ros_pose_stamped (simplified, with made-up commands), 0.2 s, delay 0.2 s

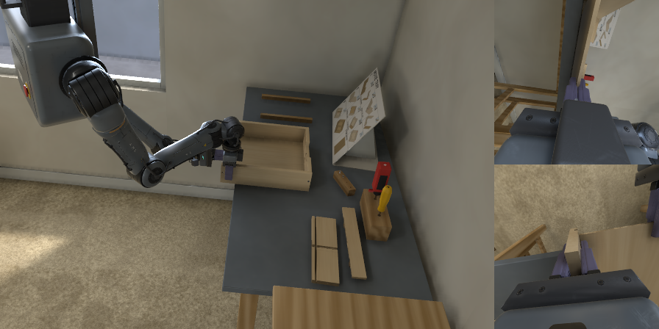R 525 -163 37, 0 0 -100, 58 82 0, 19. L 606 -35 12, 82 -57 2, -1 1 100, 5. Base. Camera -252 -1368 1192, 46 65 -61, 85 -53 8
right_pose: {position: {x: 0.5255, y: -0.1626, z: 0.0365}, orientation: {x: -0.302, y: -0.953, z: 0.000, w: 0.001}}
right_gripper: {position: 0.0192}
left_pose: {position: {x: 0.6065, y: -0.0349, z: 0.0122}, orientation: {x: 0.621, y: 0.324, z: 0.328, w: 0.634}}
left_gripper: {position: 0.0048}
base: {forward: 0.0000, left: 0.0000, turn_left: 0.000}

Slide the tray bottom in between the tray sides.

right_pose: {position: {x: 0.5248, y: -0.1619, z: 0.0371}, orientation: {x: -0.293, y: -0.956, z: 0.000, w: 0.001}}
right_gripper: {position: 0.0002}
left_pose: {position: {x: 0.6104, y: -0.0372, z: 0.0149}, orientation: {x: 0.613, y: 0.322, z: 0.332, w: 0.640}}
left_gripper: {position: 0.0002}
base: {forward: 0.0000, left: 0.0002, turn_left: 0.000}
